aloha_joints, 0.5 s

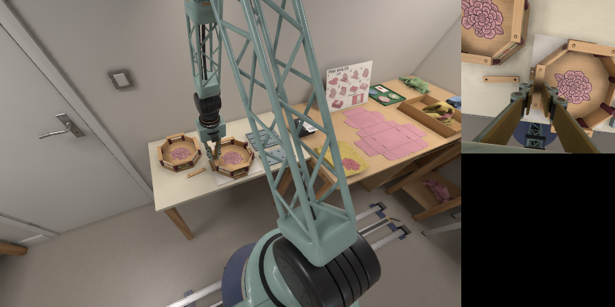R joints -6 40 129 0 11 5, 610 62 89, 0 0 -100, 1 -100 0, 19. Torso joints 163. Camera 51 183 807, 59 -23 -78, -36 -93 0
[-0.106, 0.696, 2.258, 0.003, 0.187, 0.090, 0.11, 0.163]

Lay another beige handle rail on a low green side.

[-0.106, 0.697, 2.259, 0.003, 0.185, 0.090, 0.19, 0.163]
